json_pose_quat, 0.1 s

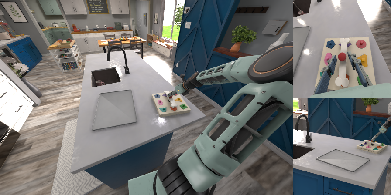R 550 -261 122, 58 13 -80, 21 -98 0, 45. Base. Head -16 41. Camera 0 112 629, 73 -20 -65, -27 -96 0
{"arm": {"position": [0.550, -0.261, 0.122], "rotation": [0.035, -0.944, -0.099, -0.312], "gripper": 0.045}, "base": [0.000, 0.000, 0.000], "head": [-0.273, 0.711]}

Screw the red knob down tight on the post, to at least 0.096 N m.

{"arm": {"position": [0.555, -0.260, 0.121], "rotation": [0.037, -0.958, -0.144, -0.247]}}
